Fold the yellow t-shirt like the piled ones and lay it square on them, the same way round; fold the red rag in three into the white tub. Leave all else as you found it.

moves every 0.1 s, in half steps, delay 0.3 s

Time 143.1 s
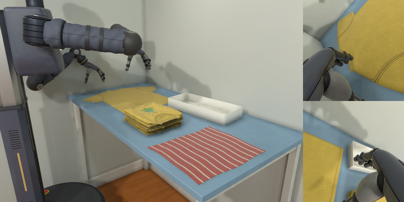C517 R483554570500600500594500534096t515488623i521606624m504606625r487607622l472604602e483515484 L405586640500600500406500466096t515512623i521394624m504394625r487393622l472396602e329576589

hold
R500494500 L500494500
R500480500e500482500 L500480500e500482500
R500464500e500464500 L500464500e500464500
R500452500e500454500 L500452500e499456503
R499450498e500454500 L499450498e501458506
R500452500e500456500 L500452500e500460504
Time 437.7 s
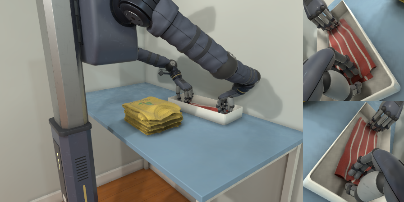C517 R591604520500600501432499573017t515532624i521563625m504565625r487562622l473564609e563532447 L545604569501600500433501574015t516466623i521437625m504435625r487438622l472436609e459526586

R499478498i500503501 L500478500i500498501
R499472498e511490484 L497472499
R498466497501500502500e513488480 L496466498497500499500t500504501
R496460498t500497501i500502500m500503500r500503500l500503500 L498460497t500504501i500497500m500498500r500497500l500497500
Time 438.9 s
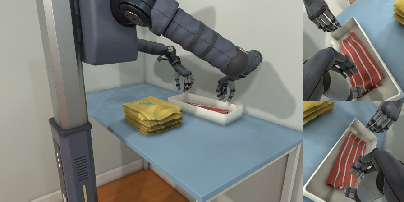C517 R589582519499600502432498574027t515526625i521568626m504568625r487568622l473570610e568528437 L544582567502600499433502574027t515474624i521432626m504432625r487431622l472429609e453516593

R496474498t500495500i500505500m500504500r500504500l500505500 L499474494t500505500i500496500m500496500r500495500l500495500
R497484499m500503500 L499484498
hold
R500498500 L500498500
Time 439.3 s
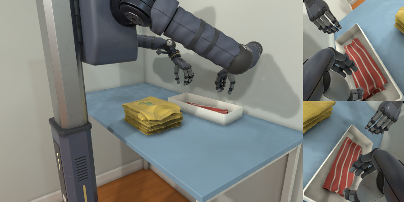C517 R588573518498600502432497574036t515522624i521572626m504573625r487573622l473575610e569526434 L544573566502600497433504574037t515479624i521428626m504427625r487427622l473425609e452512595

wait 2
R499498498t500499500r500501500 L499498498i500499500m500499500
R499496498t500498500i500502500m500502500r500502500l500502500 L497496499t500502500i500498500m500498500r500498500l500498500
R498492497500502500500 L496492500500498500500
R497488495t500497500i500503500m500503500r500503500l500503500 L494488501t500503500i500497500m500497500r500497500l500497500
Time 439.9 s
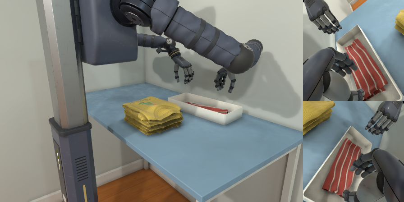C517 R587572518498600502432497573042t515519624i521576626m504575625r487576622l473578610e570525433 L543572566502600497433503574042t515482624i521425626m504425625r487424622l473422609e451511595

R495484492500504500500 L491484501500498500500
R495480489501506502500t500497500i500503500m500503500r500503500l500503500 L489480497500498500500t500503500i500497500m500497500r500497500l500497500
R494478487503506501500 L486478500500496500500
R493474485500506500500t501497500i500503500m500503500r500503500l500503500 L484474501500496500500t500503500i500497500m500497500r500497500l500497500
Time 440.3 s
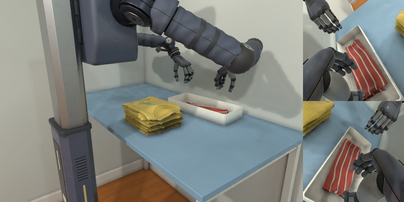C517 R587571517498600502433497574046t515517624i521578626m504577626r487578622l473580610e570525432 L543571566502600497432503573046t515483624i521423626m504423625r487422622l473420609e450511596

R490472480500506500500e506488468 L479472501500496500500
R489470479500508500500t500497500i500503500m500503500r500503500l500502500 L477472500500496500500t500503500i500497500m500497500r500497500l500497500
R489470474500508500500 L473470498500496500500e470480509
R488470472500508500500t500497500i500503500m500503500r500503500l500503500 L470468497500496500500t501503500i500497500m500497500r500497500l500498500e469474510
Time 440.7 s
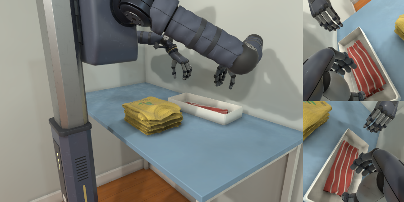C517 R586566515498600503436497577052t515514624i521581626m504581626r487581622l472584610e570524427 L540566566502600497430503571052t515486624i521420626m504420625r487419622l472417609e446508597

R484470467500510500500 L465470501500494500500
R482470464501510502500t500496500i500503500m500503500r500503500l500503500 L462470500t500503500i500497500m500497500r500497500l500498500
R481470462501510502500t500497500 L460470499498496501500
R480472461498510501500t500497500i500503500m500503500r500503500l500502499 L457470499498494501500t500504500i500497500m500497500r500497500l501499500
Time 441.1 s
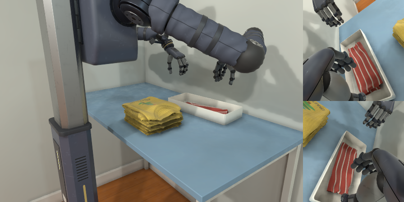C517 R583559509499600503441497581058t515511624i521584626m504584626r487584622l472586610e571522419 L534559566503600498428504569058t515489624i521417626m504417625r487416622l472413609e440504599

R478474457498510501500t500498500 L452472499500494500500l500498500
R477474455500510500500t500497500i500503500m500503500r500503500l500504499 L450474498500494500500t500503500i500497500m500497500r500497500l500497499
R478478453500510500500 L448478497500494500500t500502500
R477478451500508500500t500497500i500502500m500503500r500503500l500505498 L448480497500496500500t500503500i500497500m501497500r500498500l500497499
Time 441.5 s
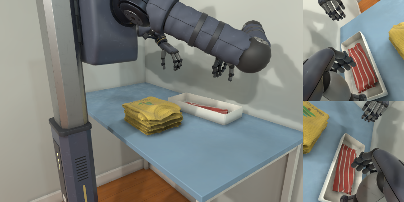C517 R579553501499600503448496585065t515507625i521587626m504587625r487587622l472588610e570519408 L525553566503600497425504566064t515492624i521414626m504414625r487413622l472411609e430500601

R477482451499508503500 L447482498498496501500
R477484451499508503500t500497500i500503500m500503500r500503500l500504499 L447484498499494503500t500503500i500497500m500497500r500497500l500496498
R476486454500508500500 L448486499
R476488454500508500500t500497500i500503500m500503500r500503500l499505498 L450486498500496500500t500503500i500497500m500497500r501497500l500497499
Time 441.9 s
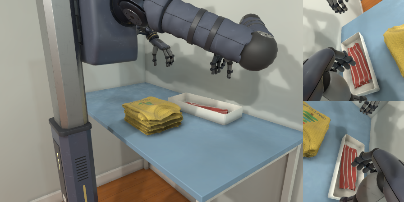C517 R574548491499600504454496589070t515504625i521590626m504590625r487590622l473590609e567515395 L514548566503600498422504563070t515495624i521411626m504411625r487410622l473410609e418496600

R478490457500508500500 L454490498500496500500
R480492461500506500500t500497500i500503500m500503500r500503500l500503499 L457492499500496500500t500503500i500497500m500497500r500497500l499495498
R482494464499506503500 L461494498
R485494469t500497500i500503500m500503500r500503499l500502499 L466494498498498501500t500503500i500497500m500497500r500497500l500497499
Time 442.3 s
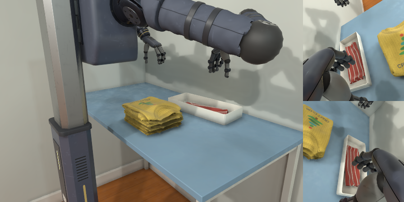C517 R569545481499600504460496591076t515501625i521593626m504593625r487593622l473594607e563509383 L503544565503600498420504560076t515498624i521407626m504408625r487407622l473409608e406492597

R489496474500504500500 L471496499
R490498480 L478498499500498500500
R492498486500502500500 L486498500
R496498490 L491498501
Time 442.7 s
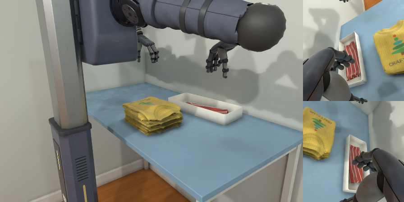C517 R565543473498600504464496593083t515498625i521596626m504596626r487596622l472597606e558501374 L494543565503600498419504558083t515502624i521404626m504404625r487404622l472405607e397489594

L496500500
hold
hold
hold
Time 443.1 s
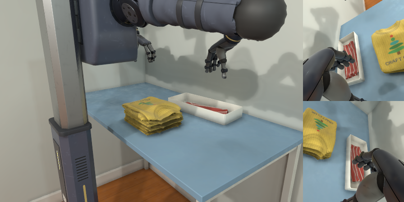C517 R563542469499600504465496594085t515497624i521597626m504597626r487598621l473595607e555496370 L490542565503600498418504558085t515503624i521403626m504403625r488403622l472402606e393487592

hold
hold
hold
hold
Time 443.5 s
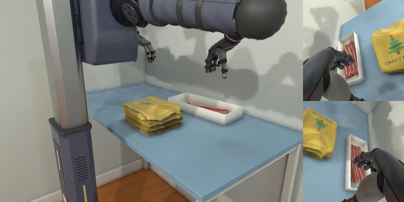C517 R563542469499600504465496594085t515497624i521597626m504597626r487598621l473595607e555496370 L490542565503600498418504558085t515503624i521403626m504403625r488403622l472402606e393487592

hold
hold
hold
hold
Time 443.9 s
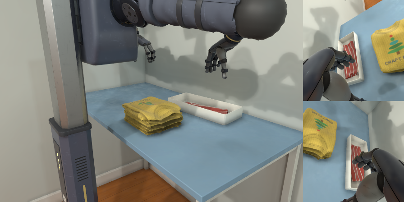C517 R563542469499600504465496594085t515497624i521597626m504597626r487598621l473595607e555496370 L490542565503600498418504558085t515503624i521403626m504403625r488403622l472402606e393487592

done
